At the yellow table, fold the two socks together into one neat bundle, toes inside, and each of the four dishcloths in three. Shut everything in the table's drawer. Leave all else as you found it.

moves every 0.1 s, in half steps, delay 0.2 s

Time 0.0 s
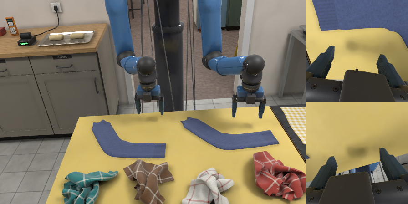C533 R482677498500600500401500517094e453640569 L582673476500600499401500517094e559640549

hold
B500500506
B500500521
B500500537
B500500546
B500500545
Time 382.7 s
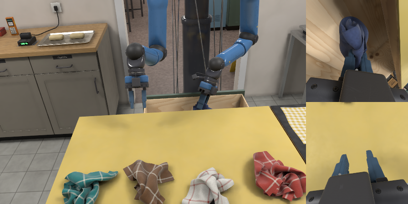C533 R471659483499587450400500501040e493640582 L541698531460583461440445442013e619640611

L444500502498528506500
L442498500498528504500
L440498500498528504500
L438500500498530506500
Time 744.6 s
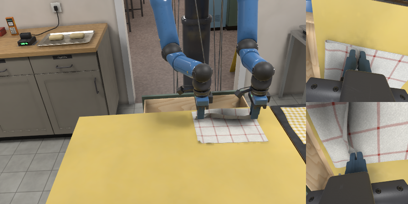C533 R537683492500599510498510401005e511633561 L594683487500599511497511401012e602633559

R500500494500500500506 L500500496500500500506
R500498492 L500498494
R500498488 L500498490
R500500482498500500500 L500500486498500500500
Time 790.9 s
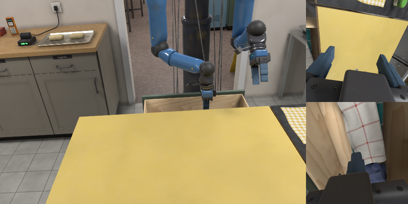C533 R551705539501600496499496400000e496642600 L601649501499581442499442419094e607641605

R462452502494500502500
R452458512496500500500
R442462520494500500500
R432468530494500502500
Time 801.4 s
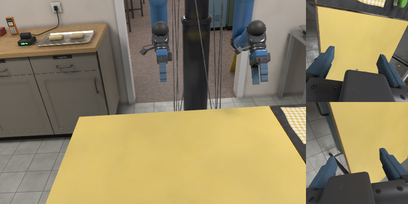C533 R499649520500583444499444417094e498638624 L601649501499581442499442419094e607641605

done
